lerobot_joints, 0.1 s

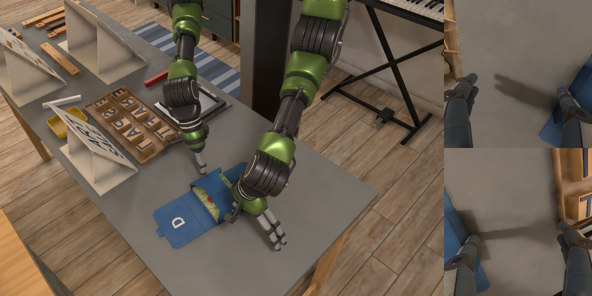R joints -30 3 76 15 -58 144, 428 -14 36, -12 -21 -97, -48 -84 24, 126, tips 0 -75 146, 12 74 147, -12 73 147. L joints 7 18 57 24 -85 66, 549 263 36, 6 24 -97, -22 -94 -24, 126, tips 0 75 145, 12 -74 147, -12 -74 147. Torso joints 819. Base. Camera 970 445 845, -56 -37 -74, -51 86 -3
{"right_j1.pos": -29.8, "right_j2.pos": 3.4, "right_j3.pos": 76.3, "right_j4.pos": 15.2, "right_j5.pos": -57.8, "right_j6.pos": 144.0, "right_grip.pos": 100, "right_thumb_x.pos": 0.0, "right_thumb_y.pos": -74.6, "right_thumb_z.pos": 145.7, "right_index_x.pos": 11.5, "right_index_y.pos": 73.8, "right_index_z.pos": 146.5, "right_middle_x.pos": -11.5, "right_middle_y.pos": 73.4, "right_middle_z.pos": 147.1, "left_j1.pos": 6.8, "left_j2.pos": 18.1, "left_j3.pos": 57.0, "left_j4.pos": 24.4, "left_j5.pos": -84.9, "left_j6.pos": 65.7, "left_grip.pos": 100, "left_thumb_x.pos": 0.0, "left_thumb_y.pos": 74.7, "left_thumb_z.pos": 145.4, "left_index_x.pos": 11.5, "left_index_y.pos": -73.5, "left_index_z.pos": 146.5, "left_middle_x.pos": -11.5, "left_middle_y.pos": -74.1, "left_middle_z.pos": 146.5, "t1.pos": 818.9, "forward.pos": 0.0, "left.pos": 0.0, "turn_left.pos": 0.0}

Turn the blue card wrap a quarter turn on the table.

{"right_j1.pos": -31.4, "right_j2.pos": 2.6, "right_j3.pos": 77.3, "right_j4.pos": 14.6, "right_j5.pos": -57.4, "right_j6.pos": 145.8, "right_grip.pos": 100, "right_thumb_x.pos": 0.0, "right_thumb_y.pos": -75.3, "right_thumb_z.pos": 144.9, "right_index_x.pos": 11.5, "right_index_y.pos": 73.7, "right_index_z.pos": 146.4, "right_middle_x.pos": -11.5, "right_middle_y.pos": 73.6, "right_middle_z.pos": 147.0, "left_j1.pos": 6.1, "left_j2.pos": 20.1, "left_j3.pos": 53.9, "left_j4.pos": 24.6, "left_j5.pos": -83.7, "left_j6.pos": 65.8, "left_grip.pos": 100, "left_thumb_x.pos": 0.0, "left_thumb_y.pos": 75.2, "left_thumb_z.pos": 145.8, "left_index_x.pos": 11.5, "left_index_y.pos": -74.2, "left_index_z.pos": 146.7, "left_middle_x.pos": -11.5, "left_middle_y.pos": -74.1, "left_middle_z.pos": 146.5, "t1.pos": 818.9, "forward.pos": 0.1, "left.pos": 0.0, "turn_left.pos": 0.0}
